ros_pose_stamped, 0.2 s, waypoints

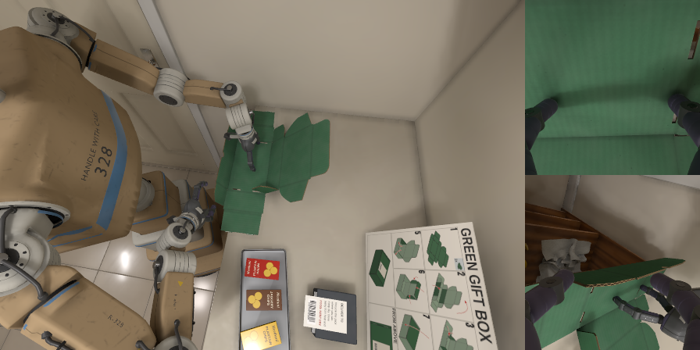R 264 -94 912, 32 66 -68, -3 73 69, 73, tips 0 -45 146, 0 44 147. L 462 50 858, 14 -6 -99, 38 93 0, 106, tips 0 61 146, 0 -61 147. Base. Camera 403 -403 1670, 7 41 -91, 97 -25 -4
right_pose: {position: {x: 0.2644, y: -0.0940, z: 0.9125}, orientation: {x: 0.045, y: 0.916, z: 0.368, w: 0.155}}
right_gripper: {position: 0.0726}
right_thumb: {thumb_x: 0.0000, thumb_y: -0.0449, thumb_z: 0.1464}
right_index: {index_x: 0.0000, index_y: 0.0443, index_z: 0.1470}
left_pose: {position: {x: 0.4617, y: 0.0496, z: 0.8579}, orientation: {x: 0.192, y: 0.978, z: -0.017, w: 0.077}}
left_gripper: {position: 0.1056}
left_thumb: {thumb_x: 0.0000, thumb_y: 0.0612, thumb_z: 0.1462}
left_index: {index_x: 0.0000, index_y: -0.0610, index_z: 0.1467}
base: {forward: 0.0000, left: 0.0000, turn_left: 0.000}

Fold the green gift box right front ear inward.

right_pose: {position: {x: 0.2674, y: -0.0943, z: 0.9073}, orientation: {x: 0.116, y: 0.910, z: 0.382, w: 0.113}}
right_gripper: {position: 0.0723}
right_thumb: {thumb_x: 0.0000, thumb_y: -0.0448, thumb_z: 0.1464}
right_index: {index_x: 0.0000, index_y: 0.0445, index_z: 0.1472}
left_pose: {position: {x: 0.4555, y: 0.0519, z: 0.8444}, orientation: {x: 0.198, y: 0.978, z: -0.005, w: 0.071}}
left_gripper: {position: 0.0908}
left_thumb: {thumb_x: 0.0000, thumb_y: 0.0543, thumb_z: 0.1472}
left_index: {index_x: 0.0000, index_y: -0.0518, index_z: 0.1494}
base: {forward: -0.0001, left: 0.0000, turn_left: 0.000}
